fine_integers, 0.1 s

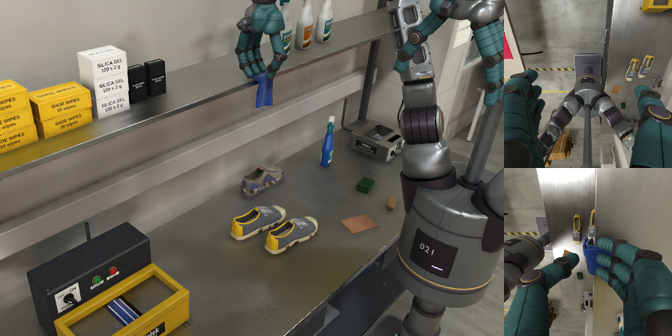R 310 -698 736, 0 6 -100, -1 -100 -6, 37, tips 0 -34 232, 37 31 235, 0 31 234, -37 31 234. L 453 -4 958, 0 0 -100, 0 -100 0, 202, tips 0 120 232, 37 -117 234, 0 -117 234, -37 -117 234. Camera 1593 406 1373, -64 -56 -53, -68 73 5
30953,-69772,73568,-30844,85,11,3655,0,-3380,23191,3685,3124,23463,0,3105,23447,-3685,3074,23386,45337,-401,95795,-31404,2,33,20170,0,11956,23180,3685,-11689,23448,0,-11689,23448,-3685,-11689,23448

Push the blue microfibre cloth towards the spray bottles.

30961,-69661,73360,-30762,97,-14,3703,0,-3414,23180,3685,3112,23469,0,3104,23454,-3685,3072,23489,45340,-418,95793,-31398,6,40,20170,0,11957,23179,3685,-11690,23448,0,-11690,23448,-3685,-11690,23448
